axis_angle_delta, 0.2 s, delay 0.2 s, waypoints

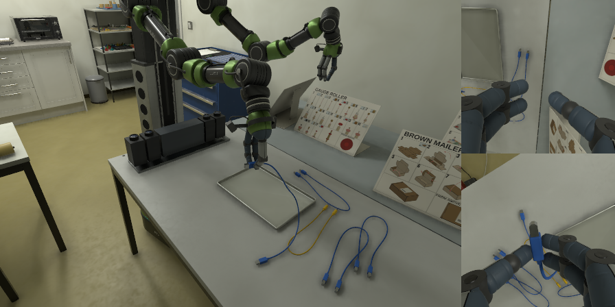R 810 -415 1077, -1 0 -100, -81 58 1, 7, tips 0 -13 145, 12 11 146, -12 11 146. L 737 263 1165, 2 -16 -99, 25 96 -15, 22, tips 0 20 146, 12 -19 146, -12 -19 147. Base. Camera 1131 -962 1479, -51 69 -51, 79 61 3

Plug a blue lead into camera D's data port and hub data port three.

right position: -1.1 -0.4 0.7; rotation: 0.07 -0.78 -0.62 0.8; gripper: 0.0; thumb: 0.0 0.6 -0.2; index: 0.0 -0.5 -0.2; middle: 0.0 -0.6 -0.2
left position: -1.1 -0.4 0.8; rotation: 0.45 -0.63 0.63 1.1; gripper: 2.1; thumb: 0.0 0.0 0.0; index: 0.0 0.0 0.0; middle: 0.0 0.0 0.0
base: -8.9 -0.4 -6.0
